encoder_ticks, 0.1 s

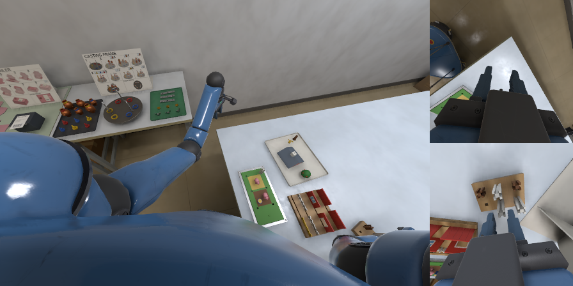R joints 73 28 75 0 -103 -27, 228 -713 110, 0 0 -100, -72 -69 0, 25. L joints -8 39 81 0 -113 79, 653 131 251, 12 -2 -99, 94 -33 12, 36. Torso joints 689. Base. Camera 98 16 850, 51 12 -85, 23 -97 0
2884,2362,2903,2049,879,1739,25,1952,2497,2965,2049,761,2950,36,689,0,0,2048

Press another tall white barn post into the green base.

2883,2361,2888,2049,895,1733,25,1952,2497,2965,2049,761,2950,36,689,0,0,2048
